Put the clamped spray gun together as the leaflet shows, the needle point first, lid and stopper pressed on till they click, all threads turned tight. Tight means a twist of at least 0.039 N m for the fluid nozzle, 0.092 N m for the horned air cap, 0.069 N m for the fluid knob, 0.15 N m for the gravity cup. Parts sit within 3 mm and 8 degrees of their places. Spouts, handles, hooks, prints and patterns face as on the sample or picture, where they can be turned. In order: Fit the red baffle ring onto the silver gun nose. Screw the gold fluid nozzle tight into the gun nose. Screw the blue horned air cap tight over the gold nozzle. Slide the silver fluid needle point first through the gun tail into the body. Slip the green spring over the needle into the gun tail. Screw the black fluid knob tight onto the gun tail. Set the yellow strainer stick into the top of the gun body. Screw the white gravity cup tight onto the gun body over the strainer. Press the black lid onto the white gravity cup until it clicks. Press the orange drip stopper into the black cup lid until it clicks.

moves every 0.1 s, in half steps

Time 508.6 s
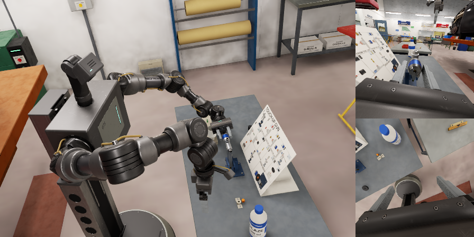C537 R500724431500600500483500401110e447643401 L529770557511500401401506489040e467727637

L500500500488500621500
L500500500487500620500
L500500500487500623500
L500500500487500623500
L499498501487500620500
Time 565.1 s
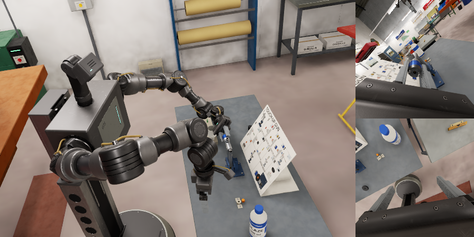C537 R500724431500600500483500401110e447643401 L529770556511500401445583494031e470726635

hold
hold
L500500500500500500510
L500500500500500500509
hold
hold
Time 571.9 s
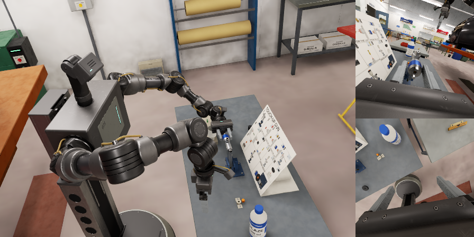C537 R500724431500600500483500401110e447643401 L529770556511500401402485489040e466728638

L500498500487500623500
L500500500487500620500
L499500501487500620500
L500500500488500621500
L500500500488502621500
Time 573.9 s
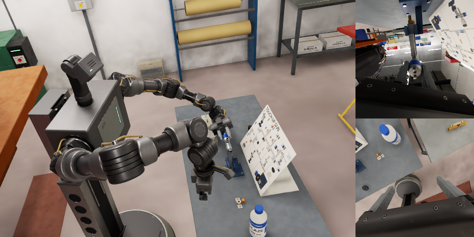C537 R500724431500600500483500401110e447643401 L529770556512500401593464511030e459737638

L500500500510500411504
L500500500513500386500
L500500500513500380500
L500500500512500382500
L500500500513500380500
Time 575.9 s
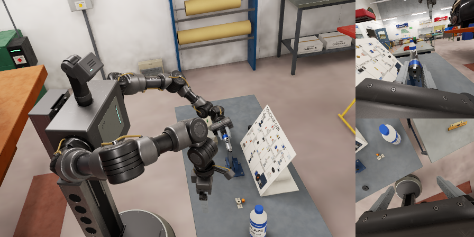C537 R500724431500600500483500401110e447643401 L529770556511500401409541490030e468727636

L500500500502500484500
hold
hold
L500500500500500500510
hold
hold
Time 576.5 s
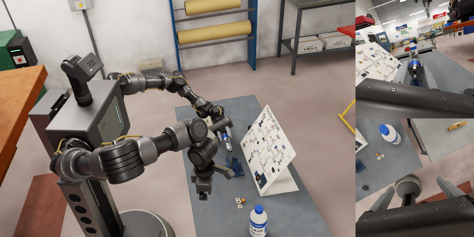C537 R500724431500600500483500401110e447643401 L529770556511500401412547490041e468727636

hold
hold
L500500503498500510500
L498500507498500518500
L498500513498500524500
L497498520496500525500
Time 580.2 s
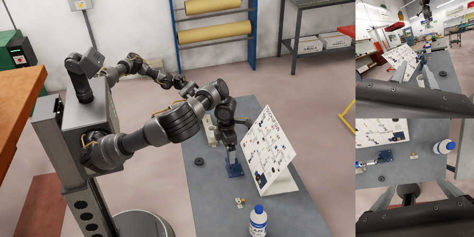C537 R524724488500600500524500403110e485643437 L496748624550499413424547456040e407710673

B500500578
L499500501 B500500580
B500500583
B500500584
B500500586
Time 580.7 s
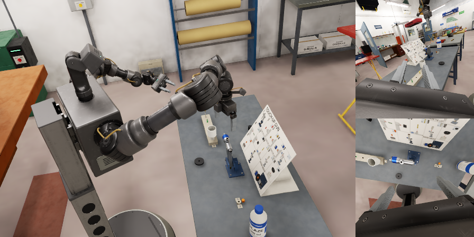C537 R526724535500600500552500415110e504643474 L457748656574499433441547435040e359710675

B500500585
B500500585
B500500583
B500500582
B500500579
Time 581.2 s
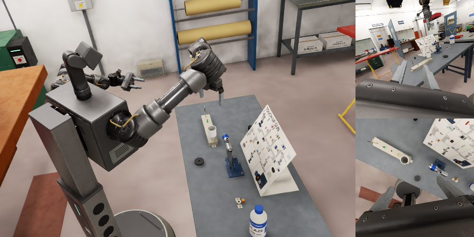C537 R513724581500600500576500435110e511643516 L410748675591499459464547420040e311710663

B500500575
B500500572
B500500568
B500500563
L501498499 B500500557
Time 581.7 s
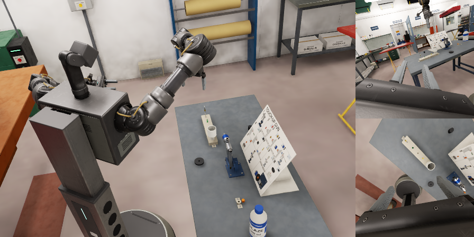C537 R492724614500600500590500456110e507643552 L369748679599499483485547413040e275710641

B500500551
R503500497 B500500545
B500500539
L503500500 B500500532
B500500525
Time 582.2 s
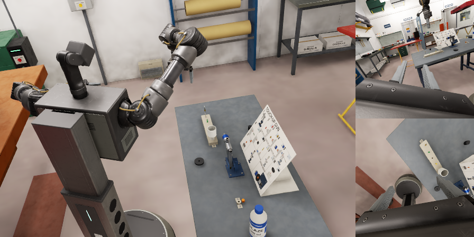C537 R477724631500600500595500470110e500643573 L346748677600499498498547412040e257710624

R501500499 B500500518
R503500497 L503500500 B500500510
B501500504
B506500500
B516500500
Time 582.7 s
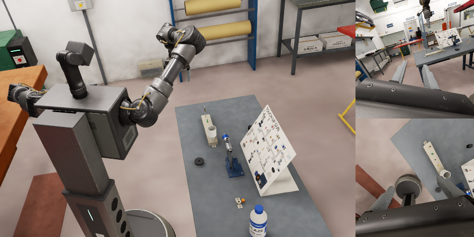C537 R474724634500600500596500473110e498643578 L342747677600499501501548412040e253711620

B527500500
B537500499
L503504506 B546500499
B552500499
B559500500
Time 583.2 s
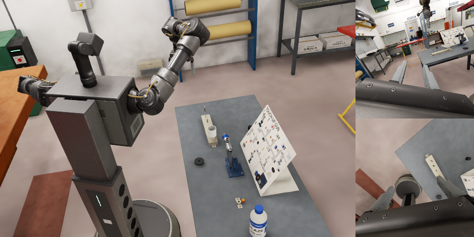C537 R481724657500600500596500473110e504643598 L349748700600499501501547412040e259710640

B563500500
B568500500
B570500499
B568500499
B566500500
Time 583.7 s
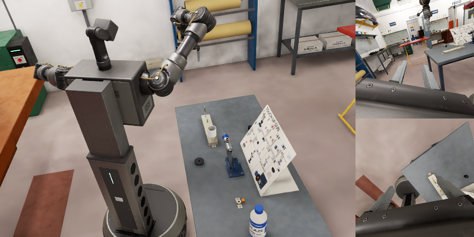C537 R491725692500600500596500473110e514643632 L359748735600499500501547412040e269710675

B563500500
B560500500
B553500500
B545500500
B537500499
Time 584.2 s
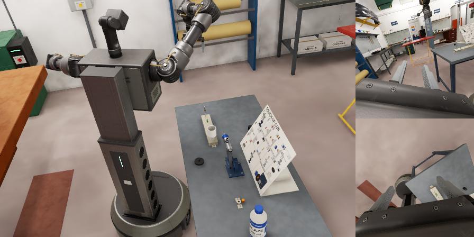C537 R499725720500600499596500473110e522643662 L367748763600499500501547412040e277710704

B527500499
B517500500
hold
B501500495
B499500487
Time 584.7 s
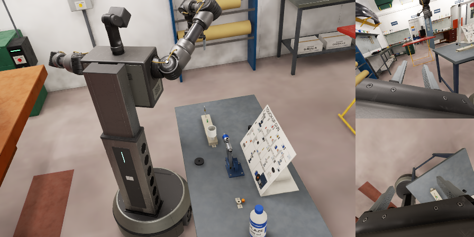C537 R501724724500600500596500472110e525643669 L370748769600499499500547412040e280710713

B500500477
R506502500 L504500502 B500500467
L506500503 B500500458
B500500449
L503498497 B500500442
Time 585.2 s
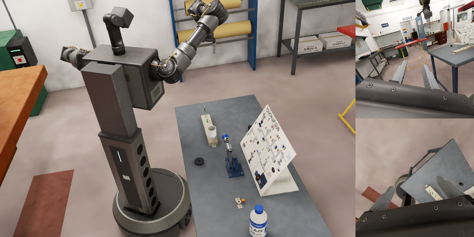C537 R518724708500600500591500458110e531643652 L394748772599499484487547413040e295710728

R502498496 B500500436
L501500499500502500500 B500500431
B500500425
B500500423
R500500497 L501498499 B500500419
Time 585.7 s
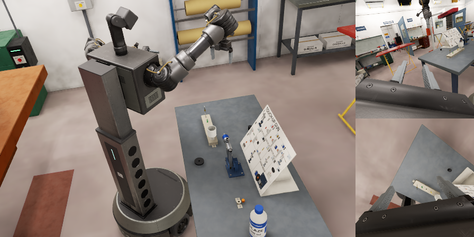C537 R540724672500600500576500435110e538643616 L438748767591499457463547420040e330711752

B500500419
B500500417
B500500420
B500500422
B500500424
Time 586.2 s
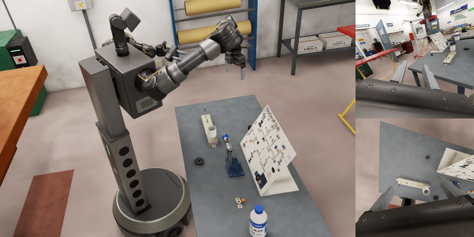C537 R552724628500600500553500415110e533643574 L483748749574499433441547435040e375711766

B500500428
B500500435
B500500442
B500500449
R498498504 L497500503 B500500457
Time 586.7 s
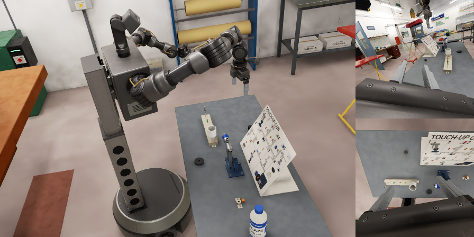C537 R552724594500600500533500406110e521643544 L512748727557499418428547450040e413711768

B500500465
L497500503 B500500475
B500500484
R500500503 L497500503500498500500
hold
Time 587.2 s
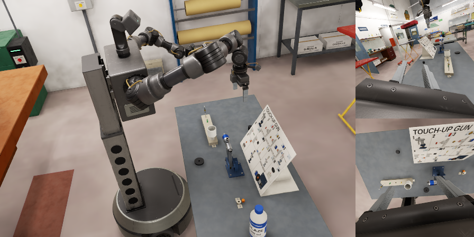C537 R551724584500600500526500404110e515643534 L519748719552499414425547454040e426711766

hold
R499500501
hold
hold
hold
hold
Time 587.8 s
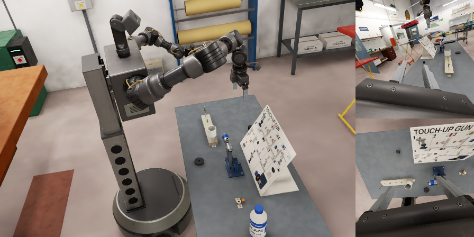C537 R551724584500600500526500404110e515643535 L519748720552499415425547454040e425710767

R491506511501498499460
R481514523503494497460
R469528534504490496460
R460538546507484496460
R453550558510480493460
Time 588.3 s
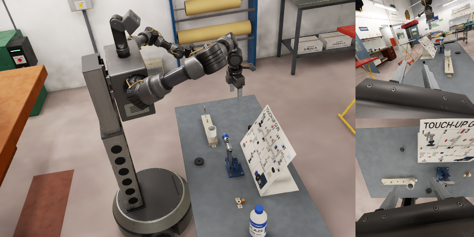C537 R546729590502600502533502405070e517645535 L519748720552499415425547454040e425710767

R446556568513476490460
R441562572513474488500e518528522
R440564573512472486500
R440562576512470486500
R440560576513468485500
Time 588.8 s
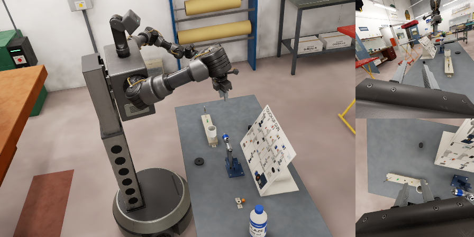C537 R532744608511598514554506416030e522653542 L519748720552499415425547454040e425710766

R440560576513468485500
R438558575513468482500e515538568
R438556575512468481500
R436556575511468479500
R438556575509470480500
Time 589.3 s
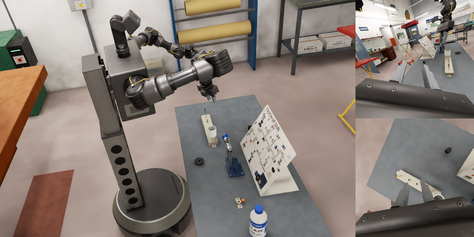C537 R516759627520594528575503434030e525663560 L519748720552499415425547454040e425711767

R441554572509472480500
R447550564508478482500e493546592
R456544552506482486500e489542579
R472538540503488492500e490538559
R485536528502494496500e495536535
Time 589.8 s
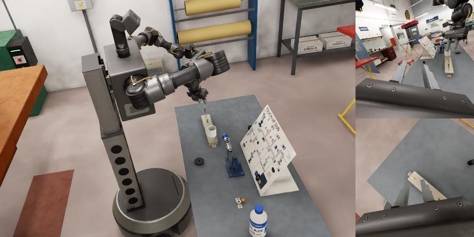C537 R505771642527589537586495449030e524675580 L519748720552499415425547454040e425710767

R497528517e498528518
R504522510e500520508
Re501512501
R501504501
hold
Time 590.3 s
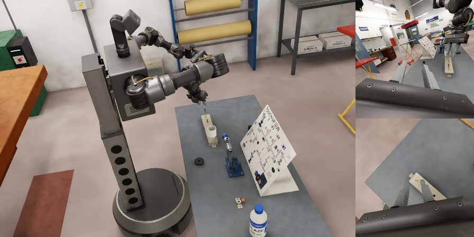C537 R505775645527589537586495450030e524679583 L519748720552499415425547454040e425710766

hold
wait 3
R500502500
R501506499
R504516502
R507522504
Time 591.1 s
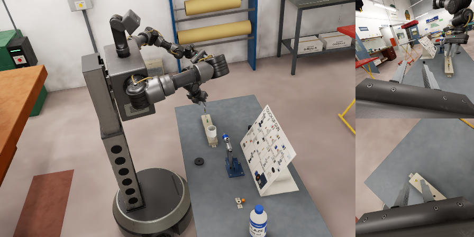C537 R505777645527589537586495450030e524681582 L519748720552499415425547454040e425710766

R508526509
R508524509501500499500
R504518507
R501510504
R501504501
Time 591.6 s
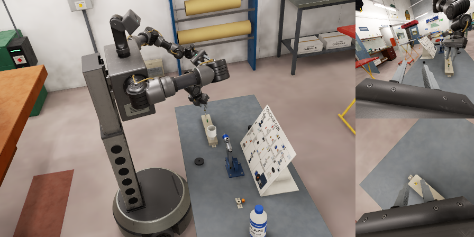C537 R506782647527589538586495450030e524686582 L519748720552499415425547454040e425710766

hold
hold
R500500500500500500470
hold
hold
hold
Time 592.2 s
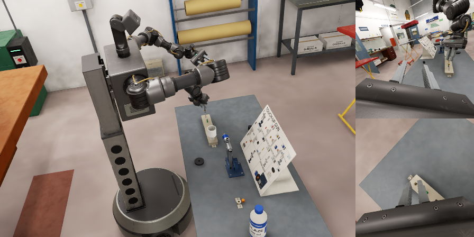C537 R506782647527589538586495450009e524686582 L519748720552499415425547454040e425710766

hold
hold
R500498500
R500492500
R500484500
